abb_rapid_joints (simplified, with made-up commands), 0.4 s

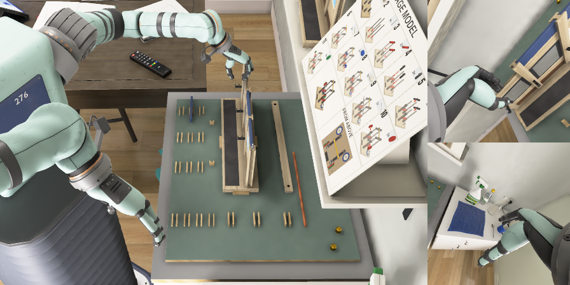R joints 120 55 -88 117 -124 91 -117, 431 -54 453, 0 0 -100, 100 0 0, 81, tips 13 -10 103, 18 89 104, 3 90 105. L joints -32 51 39 109 71 -76 38, 252 623 190, -3 3 -100, -86 -51 1, 23, tips 12 -22 104, 17 -57 105, 3 -57 105. Torso joints 340. Base. Camera 746 -316 1106, -34 56 -76, 85 53 0
T_ROB_R: MoveAbsJ [120.3,54.7,-88.4,117.1,-124.2,91.3,-116.7], v10, fine, tool0;
T_ROB_R: g_MoveTo 80.6;
T_ROB_R: Set_thumb [12.6,-10.3,103.3];
T_ROB_R: Set_index [17.8,89.0,104.3];
T_ROB_R: Set_middle [3.4,89.6,105.3];
T_ROB_L: MoveAbsJ [-31.8,51.0,38.6,109.0,71.3,-76.5,37.9], v10, fine, tool0;
T_ROB_L: g_MoveTo 22.6;
T_ROB_L: Set_thumb [12.3,-21.8,104.3];
T_ROB_L: Set_index [17.2,-56.8,105.4];
T_ROB_L: Set_middle [3.1,-57.1,105.4];
Set_torso [339.6];
Set_base [0.0,0.0,0.0];

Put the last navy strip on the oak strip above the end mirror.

T_ROB_R: MoveAbsJ [120.3,54.6,-88.4,117.0,-124.2,91.3,-116.8], v10, fine, tool0;
T_ROB_L: MoveAbsJ [-40.7,38.1,38.6,114.4,65.9,-67.4,29.4], v300, fine, tool0;
T_ROB_L: g_MoveTo 22.2;
T_ROB_L: Set_thumb [13.0,-22.2,104.5];
T_ROB_L: Set_index [17.2,-57.3,105.4];
T_ROB_L: Set_middle [3.2,-57.4,105.3];
Set_base [0.1,-0.1,0.0];
